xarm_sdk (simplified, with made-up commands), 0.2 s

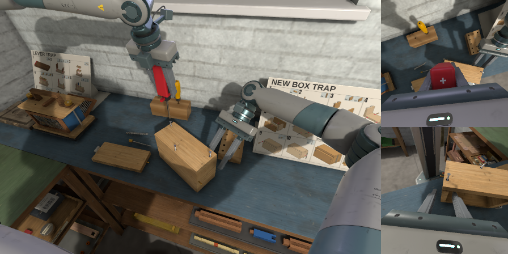R 515 -111 90, -62 34 -71, 49 87 0, 50. L 598 76 296, 23 -4 -97, -17 -99 0, 43. Base. Camera 131 -166 636, 67 24 -70, 30 -95 -4
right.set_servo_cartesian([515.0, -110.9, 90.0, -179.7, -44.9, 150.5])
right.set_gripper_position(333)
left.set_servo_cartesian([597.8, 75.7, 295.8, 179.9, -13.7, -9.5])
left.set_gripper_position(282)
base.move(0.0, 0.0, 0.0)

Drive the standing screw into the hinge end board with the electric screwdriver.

right.set_servo_cartesian([494.9, -99.9, 67.7, -179.8, -44.9, 150.4])
left.set_servo_cartesian([597.8, 75.8, 296.4, 179.9, -13.7, -9.5])
left.set_gripper_position(217)
base.move(0.1, 0.2, 0.0)
